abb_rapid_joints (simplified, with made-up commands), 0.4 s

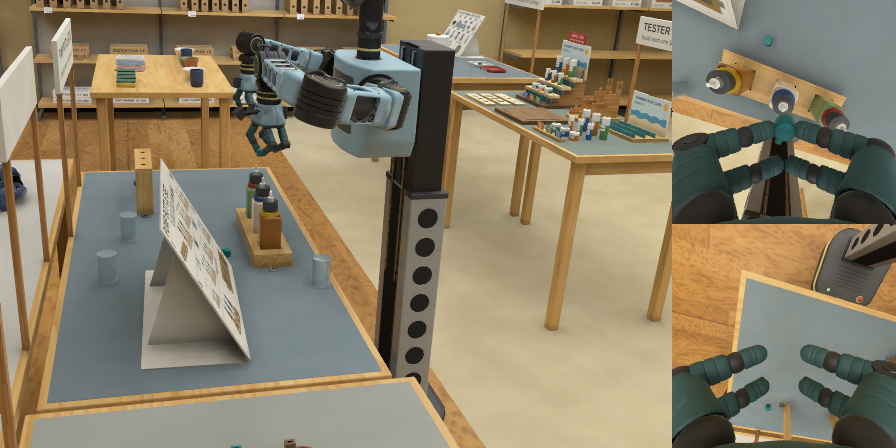R joints 117 109 -102 133 -87 106 100, 293 -405 200, 0 0 -100, -27 96 0, 28, tips 19 -22 109, 19 22 109, -19 22 109, -19 -22 109. L joints 103 46 -88 132 -76 93 16, 328 114 220, 2 0 -100, 34 -94 0, 13, tips 19 15 109, 19 -14 109, -19 -8 106, -19 9 106. Torso joints 682. Base. Camera 635 1873 728, -25 -90 -35, -97 25 5
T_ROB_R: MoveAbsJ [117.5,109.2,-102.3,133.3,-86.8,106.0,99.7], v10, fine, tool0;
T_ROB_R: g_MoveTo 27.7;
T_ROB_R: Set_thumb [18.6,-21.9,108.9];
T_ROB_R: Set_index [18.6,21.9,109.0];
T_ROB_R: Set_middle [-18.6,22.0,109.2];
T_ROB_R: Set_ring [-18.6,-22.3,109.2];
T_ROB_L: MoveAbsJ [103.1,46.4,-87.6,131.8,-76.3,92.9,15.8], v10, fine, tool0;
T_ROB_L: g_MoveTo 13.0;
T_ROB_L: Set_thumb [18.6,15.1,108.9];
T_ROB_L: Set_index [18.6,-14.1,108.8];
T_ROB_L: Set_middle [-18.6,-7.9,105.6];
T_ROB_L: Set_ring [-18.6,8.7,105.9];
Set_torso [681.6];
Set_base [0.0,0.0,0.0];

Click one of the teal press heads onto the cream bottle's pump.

T_ROB_R: MoveAbsJ [117.5,109.3,-102.2,133.3,-86.8,106.0,99.6], v10, fine, tool0;
T_ROB_R: g_MoveTo 27.8;
T_ROB_R: Set_thumb [18.7,-22.2,108.9];
T_ROB_R: Set_middle [-18.6,21.9,109.3];
T_ROB_R: Set_ring [-18.6,-22.2,109.3];
T_ROB_L: MoveAbsJ [101.5,45.8,-89.1,132.9,-78.1,91.1,21.7], v50, fine, tool0;
T_ROB_L: g_MoveTo 0.0;
T_ROB_L: Set_thumb [18.6,11.0,106.7];
T_ROB_L: Set_index [18.6,-8.1,104.8];
T_ROB_L: Set_middle [-18.6,-7.9,105.5];
T_ROB_L: Set_ring [-18.6,8.7,106.0];
Set_base [0.1,0.1,0.0];
